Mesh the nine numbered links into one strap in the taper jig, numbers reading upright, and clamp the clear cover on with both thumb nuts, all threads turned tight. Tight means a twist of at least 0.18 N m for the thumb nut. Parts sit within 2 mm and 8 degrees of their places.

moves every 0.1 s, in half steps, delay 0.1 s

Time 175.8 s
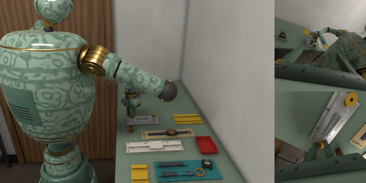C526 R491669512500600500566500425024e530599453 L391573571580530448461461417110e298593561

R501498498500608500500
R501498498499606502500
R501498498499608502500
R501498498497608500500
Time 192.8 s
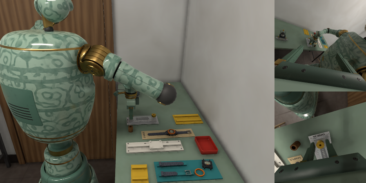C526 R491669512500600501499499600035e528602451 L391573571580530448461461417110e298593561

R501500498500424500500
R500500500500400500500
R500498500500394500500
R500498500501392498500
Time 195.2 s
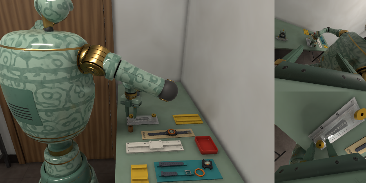C526 R491669512500600500595500468035e530598454 L391573571580530448461461417110e298593561

R498498499502394501500
R498500499502392501500
R500500500501394498500
R501500498501428498500
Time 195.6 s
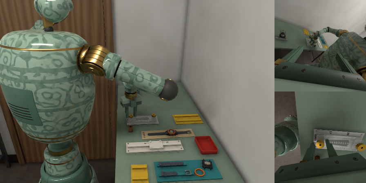C526 R491669512500600500590500544035e530598454 L391573571580530448461461417110e298593561

R500498500500470500500
hold
R500500500500500500479
hold
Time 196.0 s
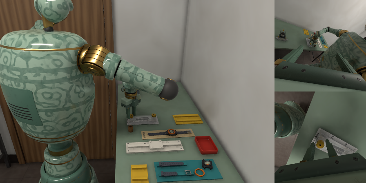C526 R491669512500600500571500570035e531598454 L391573571580530448461461417110e298593561

hold
hold
R500500500500504500500
R500500500500538500500
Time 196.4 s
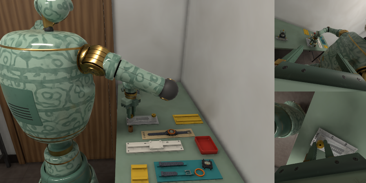C526 R491669512500600500571500570023e531598454 L391573571580530448461461417110e298593561

R500500500500580500500
R500500500500606500500
R500500500500612500500
R500500500500614500500
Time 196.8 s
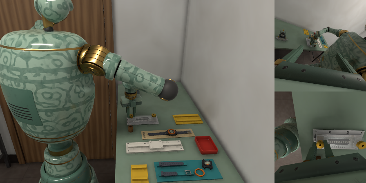C526 R491669512500600500598500519023e530598454 L391573571580530448461461417110e298593561

R500500500499614502500
R500500500499614502500
R501500498499614502500
R501498498500614500500
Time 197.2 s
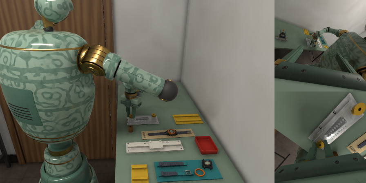C526 R491669512500600500581500441023e530599454 L391573571580530448461461417110e298593561

R501498498498614499500
R501498498497614500500
R501498498499612502500e495510496
R501498498498614499500
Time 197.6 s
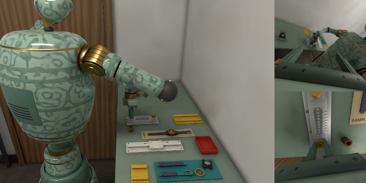C526 R491669512500600500510500401023e530599453 L391573571580530448461461417110e298593561

R501498498498614499500
R501498498499614502500
R501498498499614502500
R501498498499614502500
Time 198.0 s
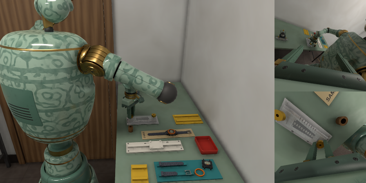C526 R491669512500600500434500425023e529601452 L391573571580530448461461417110e298593561

R500500500500490500500
hold
hold
hold
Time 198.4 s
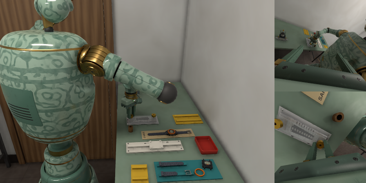C526 R491669512500600500429500429023e529601452 L391573571580530448461461417110e298593561

hold
R500500500500504500500
R500500500500510500500
hold
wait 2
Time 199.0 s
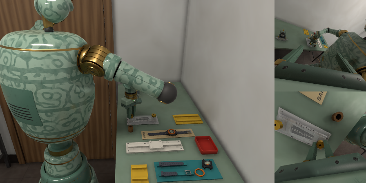C526 R491669512500600500427500432023e529601452 L391573571580530448461461417110e298593561

R500500500500504500521
hold
hold
hold
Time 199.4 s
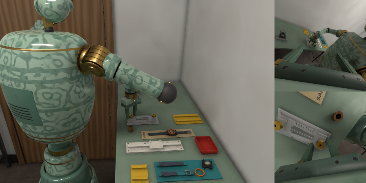C526 R491669512500600500426500433044e529601452 L391573571580530448461461417110e298593561

R498492499
R498482499
R501466498
R501450498500498500500
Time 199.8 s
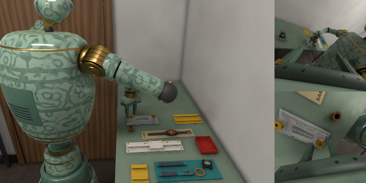C526 R491666512500600500426500433044e530600452 L391573571580530448461461417110e298593561

R501432498500492500536
R500418500500486500500
R500418500498474499500
R500428497498462499500
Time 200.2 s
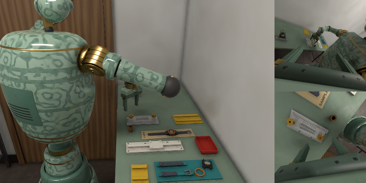C526 R491651512500600501431501428080e532594453 L391573571580530448461461417110e298593561

R501444498500452500500
R501460498500448500500
R500474500500446500500
R500484500500450500500
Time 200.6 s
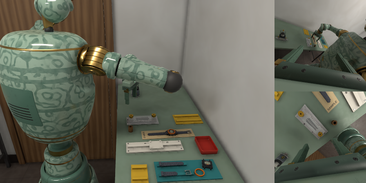C526 R491640512500600501460501408080e534588454 L391573571580530448461461417110e298593561

R498492499500458500500
R498496499500466500500
R500498500500474500500
R500498500498484499500
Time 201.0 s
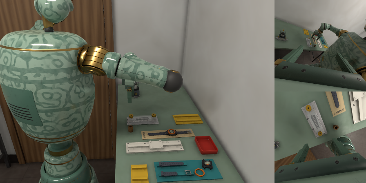C526 R491639512500600501486501401080e534588454 L391573571580530448461461417110e298593561

R500500500500492500500
R500500500500496500500
hold
hold
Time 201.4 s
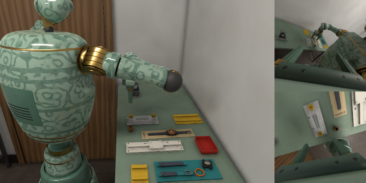C526 R491639512500600500495500400080e534588454 L391573571580530448461461417110e298593561

R498500499500500500500
hold
hold
hold
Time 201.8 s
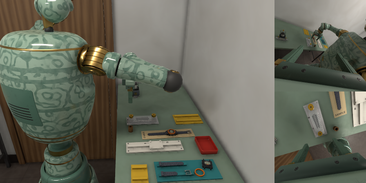C526 R491639512500600500495500400080e534588455 L391573571580530448461461417110e298593561

hold
hold
hold
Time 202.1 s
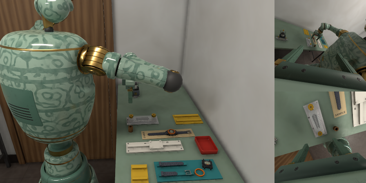C526 R491639512500600500495500400080e534588455 L391573571580530448461461417110e298593561

hold
hold
hold
hold
hold
hold
hold
hold
hold
R500498500
done
